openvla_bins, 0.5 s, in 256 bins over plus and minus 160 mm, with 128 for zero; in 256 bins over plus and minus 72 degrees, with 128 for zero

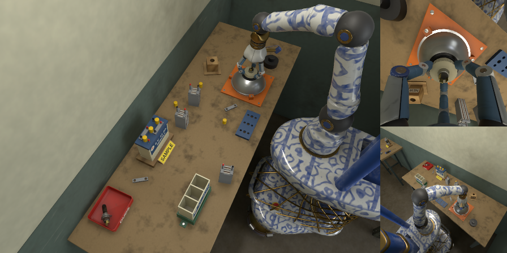R 262 -239 1265, 1 52 85, -44 77 -47, 47, tips 0 -32 145, 27 15 146, -27 16 146. Base. Camera 1043, -2 -53 -85

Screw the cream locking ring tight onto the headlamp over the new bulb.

128 128 128 129 180 213 58 128 128 128 127 129 127 127 127 128 128 128 128
